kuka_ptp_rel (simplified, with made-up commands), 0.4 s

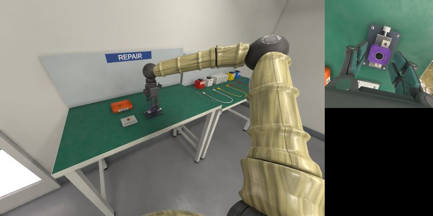R joints 133 39 50 104 119 75 -49, 730 -199 911, 0 0 -100, -99 -14 0, 60. Torso joints 437. Camera 133 -34 1305, 77 -31 -55, -37 -93 0

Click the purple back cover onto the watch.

PTP_REL {A1 7.47, A2 3.58, A3 0.06, A4 7.63, A5 -7.88, A6 -5.00, A7 6.30}
